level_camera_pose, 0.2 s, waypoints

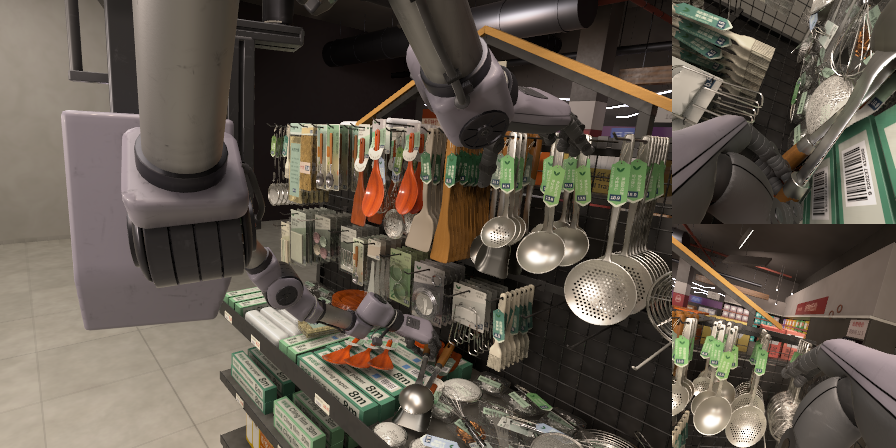R 255 22 587, 32 78 54, 86 -48 19, 96, tips 15 -12 123, 26 105 124, 5 106 125, -16 106 122, -40 102 103. L 299 620 1142, 41 84 37, -88 26 39, 14, tips 15 -32 124, 22 -60 125, 5 -61 125, -12 -56 121, -30 -56 109. Base. Camera 709, 1 21 98, 100 -5 0
R564505397532578554586452519096t500500500i500500500m500500500r500500500l500500500 L575655536541584537412526539014t500500500i500500500m500500500r500500500l500500500 B500500500

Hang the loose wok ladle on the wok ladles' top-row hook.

L571648531541584536412526539000t504468486i498519492m500510496r500505499
